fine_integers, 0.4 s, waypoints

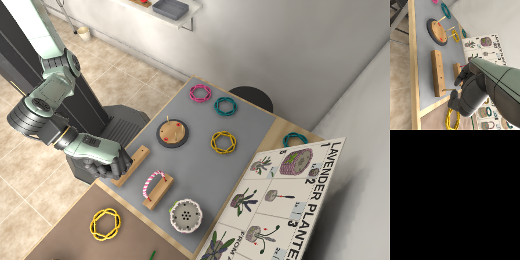R 470 -297 63, 23 -39 -89, 87 50 0, 5, tips 22 39 129, 24 74 130, 8 52 89, -13 48 79. Camera 791 -397 700, -22 46 -86, 92 40 -2
47019,-29672,6300,13582,23517,-3274,466,2224,3910,12877,2406,7368,13026,752,5204,8891,-1336,4830,7925

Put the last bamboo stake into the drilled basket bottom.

47021,-29666,6327,13580,23516,-3274,0,2227,4516,12877,2508,6652,13043,743,5209,8908,-1338,4829,7935
